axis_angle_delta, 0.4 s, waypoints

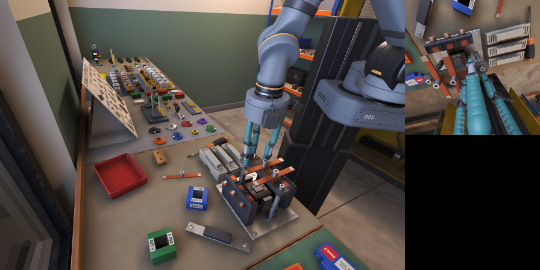R 242 -315 984, -2 2 -100, -42 -91 -1, 42. Base. Camera 712 -408 1345, -83 -11 -54, -16 99 4

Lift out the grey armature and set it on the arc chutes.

position: -0.3 0.0 3.4; rotation: 0.48 -0.79 -0.38 3.9; gripper: 2.0
base: 0.0 0.0 0.0
